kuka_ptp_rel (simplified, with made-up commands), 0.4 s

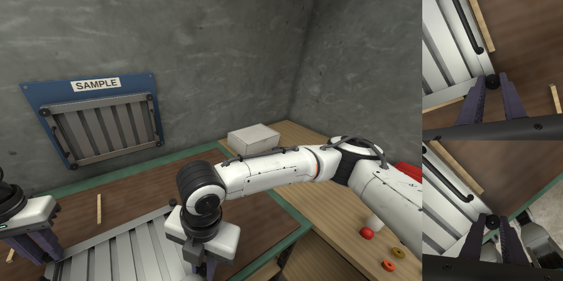R joints 82 26 -86 121 85 -94 132, 328 -57 61, -1 0 -100, -61 -79 0, 24. L joints 93 57 -98 103 91 -85 -133, 458 293 62, 0 0 -100, -2 100 0, 25. Torso joints 393. Base. Camera 156 -25 505, 82 -24 -52, -28 -96 0

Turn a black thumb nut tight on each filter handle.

R: PTP_REL {A1 -1.19, A2 -0.10, A3 0.79, A4 0.10, A5 -0.93, A6 -0.79, A7 25.96}
R: GRIP(34.3)
L: PTP_REL {A1 -0.35, A2 -0.07, A3 0.33, A4 -0.09, A5 -0.23, A6 -0.04, A7 -25.62}
L: GRIP(39.9)
SET_torso({t1 1.8})
